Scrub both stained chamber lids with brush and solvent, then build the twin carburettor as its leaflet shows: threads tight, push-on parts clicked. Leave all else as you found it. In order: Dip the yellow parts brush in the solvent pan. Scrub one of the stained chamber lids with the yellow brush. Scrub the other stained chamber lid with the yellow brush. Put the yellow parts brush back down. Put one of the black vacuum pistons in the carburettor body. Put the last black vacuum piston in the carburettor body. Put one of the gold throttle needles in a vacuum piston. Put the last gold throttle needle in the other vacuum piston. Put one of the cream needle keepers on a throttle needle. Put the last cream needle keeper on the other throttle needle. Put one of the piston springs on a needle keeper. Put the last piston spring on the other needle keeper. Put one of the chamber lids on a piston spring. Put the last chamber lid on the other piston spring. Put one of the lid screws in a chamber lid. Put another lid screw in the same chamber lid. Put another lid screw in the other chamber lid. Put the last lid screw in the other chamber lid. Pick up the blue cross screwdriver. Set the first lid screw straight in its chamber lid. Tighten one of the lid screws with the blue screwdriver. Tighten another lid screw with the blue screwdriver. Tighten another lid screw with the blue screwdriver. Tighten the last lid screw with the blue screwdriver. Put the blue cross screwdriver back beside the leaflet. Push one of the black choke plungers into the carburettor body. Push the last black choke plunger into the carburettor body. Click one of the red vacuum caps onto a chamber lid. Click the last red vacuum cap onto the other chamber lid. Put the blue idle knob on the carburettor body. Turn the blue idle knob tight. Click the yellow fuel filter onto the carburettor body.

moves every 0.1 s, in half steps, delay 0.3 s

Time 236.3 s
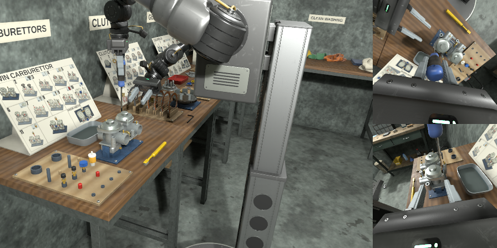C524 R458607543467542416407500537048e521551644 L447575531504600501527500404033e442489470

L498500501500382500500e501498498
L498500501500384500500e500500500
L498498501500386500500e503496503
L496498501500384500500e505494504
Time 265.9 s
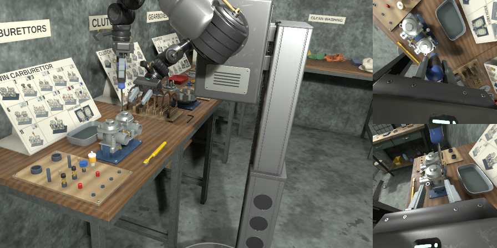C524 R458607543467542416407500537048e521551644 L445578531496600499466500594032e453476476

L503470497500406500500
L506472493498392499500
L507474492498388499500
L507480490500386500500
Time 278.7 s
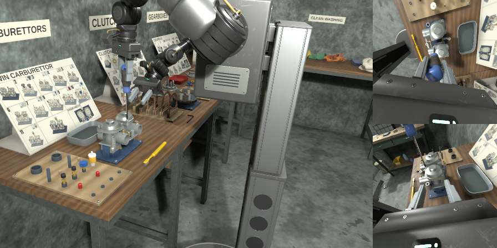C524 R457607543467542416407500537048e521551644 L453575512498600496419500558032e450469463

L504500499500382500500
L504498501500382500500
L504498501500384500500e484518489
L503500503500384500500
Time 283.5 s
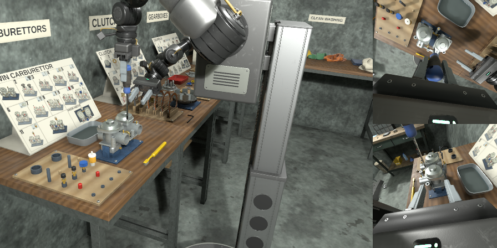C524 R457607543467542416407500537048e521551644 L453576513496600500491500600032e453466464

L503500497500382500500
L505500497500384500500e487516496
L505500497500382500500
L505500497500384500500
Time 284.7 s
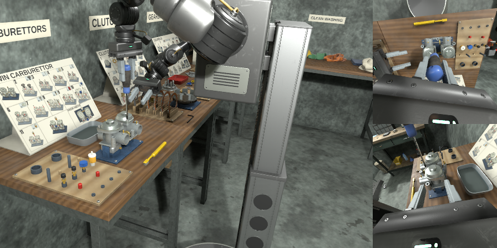C524 R457607543467542416407500537048e521551644 L455576512504600498454500411032e442478458

L499500504499382498500e490516493
L497500503500382500500
L497500503500384500500
L499500502500392500500
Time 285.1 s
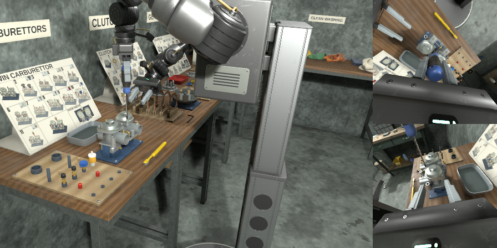C524 R458607543467542416407500537048e521551644 L455576513504600502537500407032e440482456

L500504500500430500500e496508501
L500506500500482500500
L502506499500544500500
L503506497500592500500
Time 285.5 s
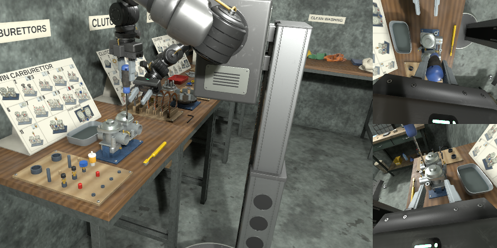C524 R458607543467542416407500537048e521551644 L454576514502600504593500462032e438485455

L503504497500614500500e509486505
L503506497500622500500
L501506496500622500500
L501508496500622500500e511484512
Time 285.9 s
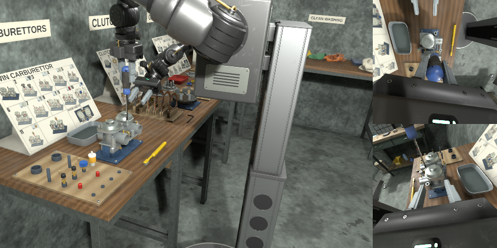C524 R458607543467542416407500537048e521551644 L455577513503600503571500430032e439483456

L499508496500620500500e514482515
L499508496500620500500e514482515
L497506495500620500500e516482515
L497506497500620500500
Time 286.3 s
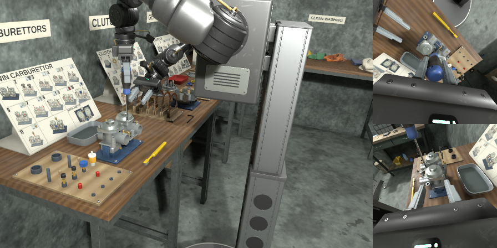C524 R458607543467542416407500537048e521551644 L455577513504600500491500400032e442479458

L497506497500622500500
L496506499500622500500e516482515
L496506499501620498500
L496506501500622500500
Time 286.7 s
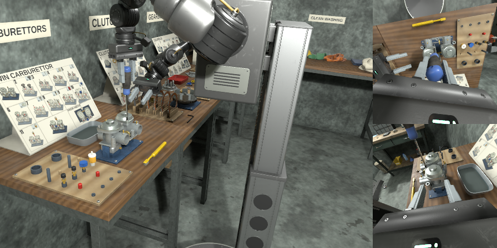C524 R458607543467542416407500537048e521551644 L455577512502600496417500444032e445475461

L496506501500622500500e519484512
L495506503501620498500
L497506503501622498500
L499506504500622500500e514486510
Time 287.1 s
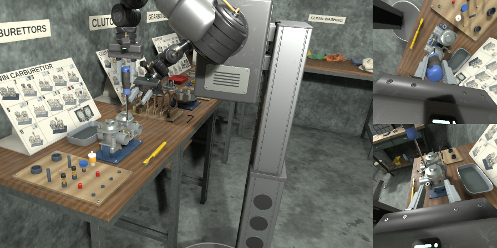C524 R458607543467542416407500537048e521551644 L454577512498600496404499528032e449471463

L499506504500622500500
L499506504500620500500
L501506504500620500500e512490503
L501506504501614498500
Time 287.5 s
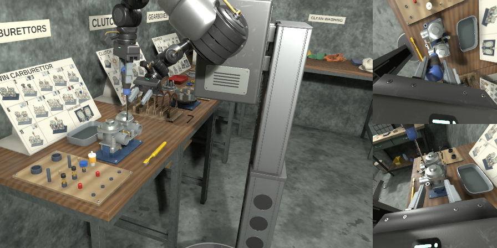C524 R458607543467542416407500537048e521551644 L453577512496600498460500592032e452467464

L501506502501572498500
L502506501500528500500
L502506501500506500500
L500506500
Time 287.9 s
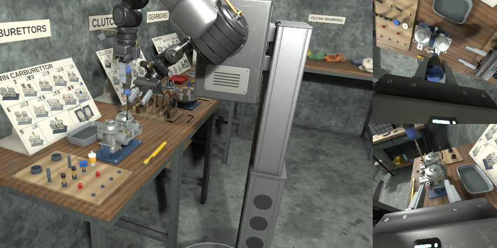C524 R458607543467542416407500537048e521551644 L453577513496600502539500592032e454465464

hold
L500504500501496498500
L500498500501486498500
L501490498501468498500
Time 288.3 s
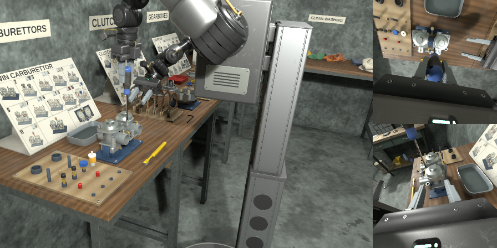C524 R458607543467542416407500537048e521551644 L453577513496600502545500589032e454465465

L501490498500434500500e501496496
L499494496500402500500e498502501
L501498496500386500500
L501498496500382500500
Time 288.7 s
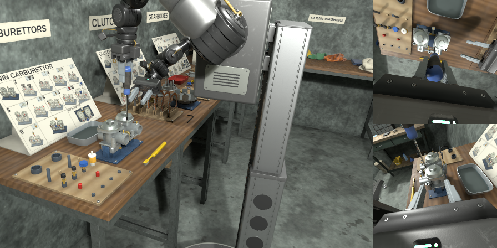C524 R457607543467542416407500537048e521551644 L453576513496600501529500596032e454465464

L500500494500382500500
L502500494500382500500e487516496
L503500497500382500500
L505500497500382500500
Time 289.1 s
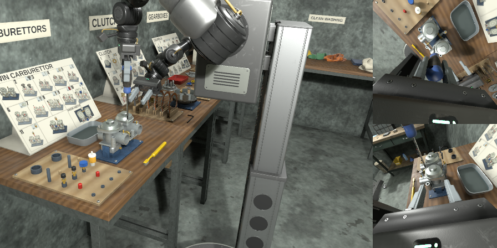C524 R458607543467542416407500537048e521551644 L453576513496600498450500587032e451468463

L505500497500382500500e484518491
L504500499500382500500
L504500501500382500500
L504500501500384500500e484518489
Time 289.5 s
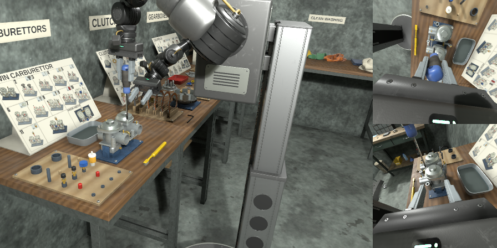C524 R458607543467542416407500537048e521551644 L454576512499600496402500519032e448471462

L506500502500382500500
L506498502500382500500
L503498503500382500500
L501500502500382500500e484518489
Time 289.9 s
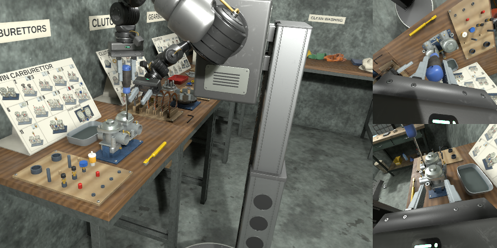C524 R457607543467542416407500537048e521551644 L454576512503600497421500438032e444475459

L501500504500382500500
L501500504500384500500
L499500504499382498500e490516493
L499500504500384500500
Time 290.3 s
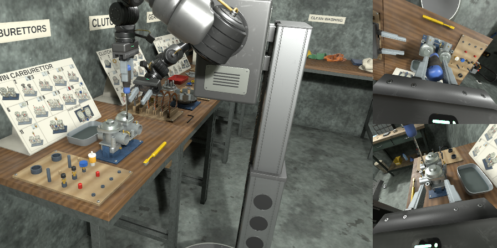C524 R457607543467542416407500537048e521551644 L455576513504600500496500400032e441480457

L497500503500382500500
L498500501500390500500
L498502501500430500500
L502506501500480500500
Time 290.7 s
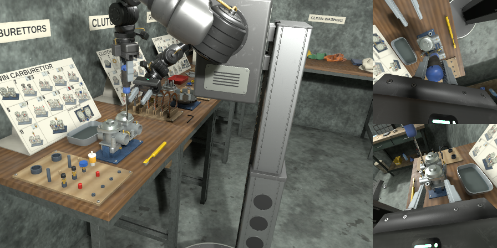C524 R457607543467542416407500537048e521551644 L455576514503600503572500431032e438483455

L502508499500544500500e503496503
L503506497500592500500e507488504
L504504495500614500500
L504504495500622500500
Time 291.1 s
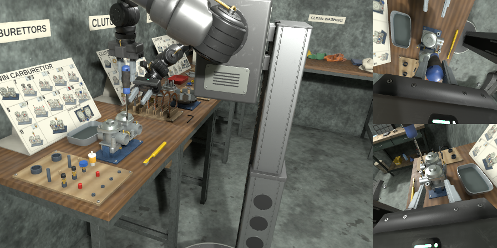C524 R457607543467542416407500537048e521551644 L455577514502600504592500461032e438485456

L502504494500622500500e513484512
L501506496500620500500
L499506496500620500500
L499506496500622500500e516482517
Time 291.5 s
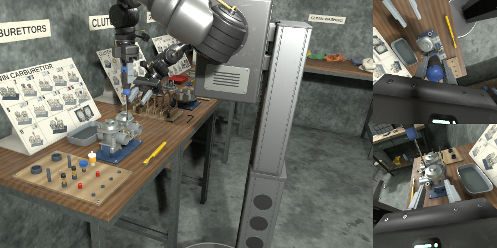C524 R458607543467542416407500537048e521551644 L455577513504600502534500406032e440482457

L497506497500620500500
L497506497500620500500
L497506497500622500500e518482516
L496506499500620500500
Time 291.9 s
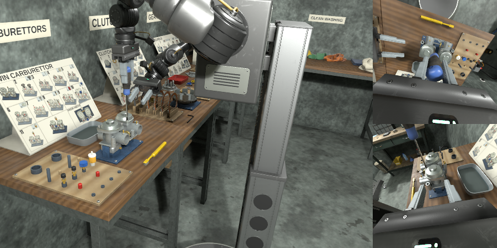C524 R458607543467542416407500537048e521551644 L455577512504600498449500414032e443477460

L496506499500620500500
L496506501500620500500e517482513
L496506501501620498500
L495506503501622498500
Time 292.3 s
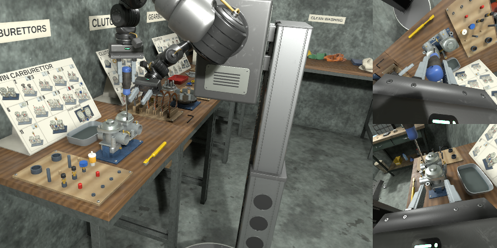C524 R458607543467542416407500537048e521551644 L454577512500600496401500484032e447473462

L497506503500620500500e516484509
L499506504500620500500
L499506504500620500500
L501506504500622500500e512488503
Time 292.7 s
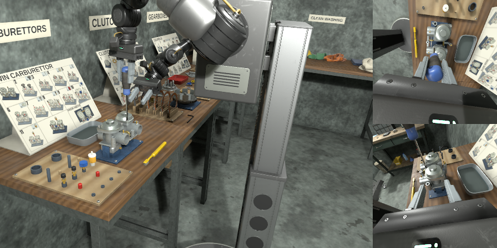C524 R458607543467542416407500537048e521551644 L453577512497600497425500566032e451469464

L501506504501620498500
L501506504501612498500
L501506502500572500500
L502506501500528500500
